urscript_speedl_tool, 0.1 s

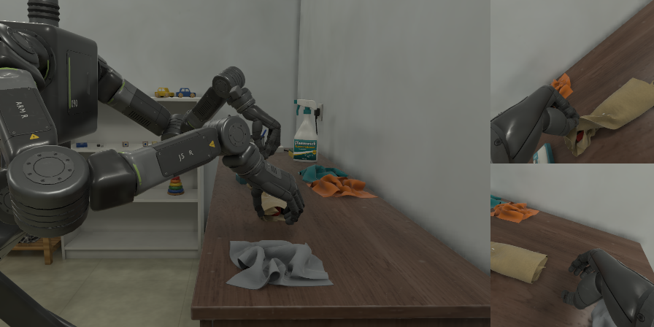R 65 255 812, -2 91 42, 100 0 4, 40, tips 15 20 124, 21 75 126, 4 75 125, -13 75 122, -27 77 109. L 60 176 1089, 0 100 0, -100 0 -3, 0, tips 14 -40 124, 20 -48 125, 4 -50 125, -12 -47 122, -28 -49 109. Base. Camera 1108, 0 18 98, 100 -1 0

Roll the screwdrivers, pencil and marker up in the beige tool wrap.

speedl(in_tool([0.012, -0.002, -0.004, -0.02, -0.05, -0.01]), a=5) # right
rq_move(149) # right
set_thumb([0.000, 0.000, 0.000]) # right
set_index([0.000, 0.000, 0.000]) # right
set_middle([0.000, 0.000, 0.000]) # right
set_ring([0.000, 0.000, 0.000]) # right
set_little([0.000, 0.000, 0.000]) # right
speedl(in_tool([-0.003, -0.018, 0.000, 0.00, 0.00, 0.00]), a=5) # left
rq_move(255) # left
set_thumb([0.000, 0.000, 0.000]) # left
set_index([0.000, 0.000, 0.000]) # left
set_middle([0.000, 0.000, 0.000]) # left
set_ring([0.000, 0.000, 0.000]) # left
set_little([0.000, 0.000, 0.000]) # left
set_base([0.000, 0.000, 0.00])
